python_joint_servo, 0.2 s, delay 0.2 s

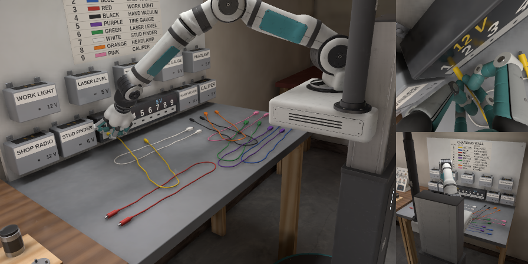R joints -35 57 74 -52 28 -99, 737 368 74, 59 -4 -80, -80 6 -59, 14, tips 0 28 100, 26 -8 108, 9 1 144, -8 2 143, -26 -9 108. Torso joints 752. Base. Camera -284 1068 526, 60 -71 -36, -77 -63 -5
arm.servo_j([-0.617, 1.000, 1.295, -0.899, 0.493, -1.720])
arm.gripper.move(0.014)
arm.move_thumb(0.000, 0.028, 0.100)
arm.move_index(0.026, -0.008, 0.108)
arm.move_middle(0.009, 0.001, 0.144)
arm.move_ring(-0.008, 0.002, 0.143)
arm.move_little(-0.026, -0.009, 0.108)
torso.move(0.752)
base.move(0.000, 0.000, 0.000)

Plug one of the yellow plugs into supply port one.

arm.servo_j([-0.608, 1.002, 1.285, -0.900, 0.490, -1.728])
arm.gripper.move(0.012)
arm.move_middle(-0.004, -0.004, 0.137)
arm.move_ring(0.004, -0.006, 0.134)
